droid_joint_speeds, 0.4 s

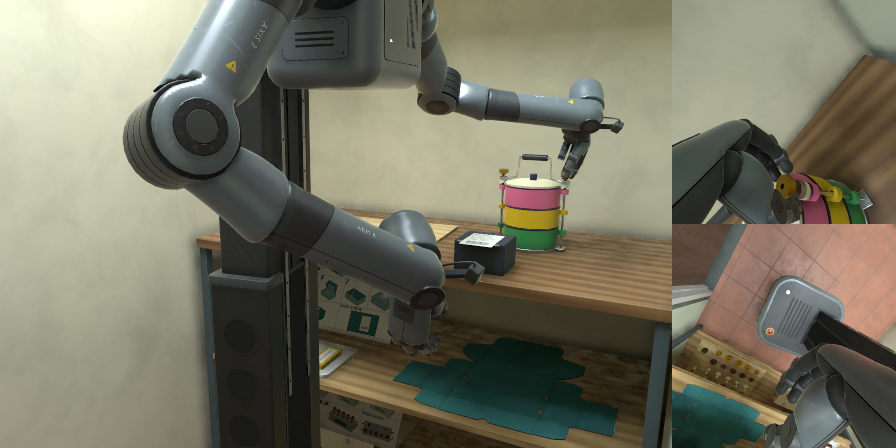R joints -14 45 -51 106 -127 42 -45, 189 -6 887, 14 92 -36, -29 -31 -91, 35, tips 17 21 124, 26 72 125, 6 73 124, -15 73 121. L joints -1 55 3 75 15 -84 67, 384 720 1049, -30 5 -95, -15 -99 0, 28, tips 17 -25 123, 26 -69 124, 6 -69 124, -13 -41 64. Torso joints 883. Base. Camera 356 -884 1244, -35 91 -21, 93 36 -1

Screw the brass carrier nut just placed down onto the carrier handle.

[0.00, 0.00, 0.00, 0.00, -0.01, 0.00, 0.00, 0.64, 0.000, 0.000, 0.000, 0.000, 0.000, 0.000, 0.000, 0.000, 0.000, 0.000, 0.000, 0.000, -0.04, 0.00, 0.03, 0.02, 0.00, 0.01, 0.00, 0.79, -0.001, -0.010, -0.001, 0.000, 0.008, 0.000, 0.000, 0.014, 0.000, 0.000, 0.000, 0.002, 0.000, 0.000, 0.000, 0.000]
